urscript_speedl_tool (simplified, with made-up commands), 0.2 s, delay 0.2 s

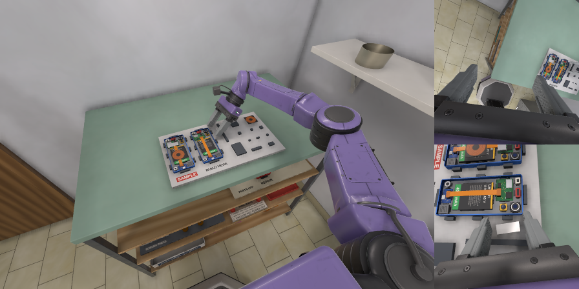R -10 498 535, -55 77 -33, -52 0 86, 54. L -485 145 217, 6 94 32, 82 -23 52, 94. Base. Head -22 48. Camera 529, 0 74 67, 100 0 0

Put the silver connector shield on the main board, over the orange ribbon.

right: speedl(in_tool([0.000, 0.001, 0.001, 0.00, 0.00, 0.00]), a=5)
right: rq_move(153)
left: speedl(in_tool([0.000, 0.000, 0.000, 0.00, 0.00, 0.00]), a=5)
left: rq_move(0)
set_base([0.000, 0.000, 0.00])
set_head([0.00, 0.00])
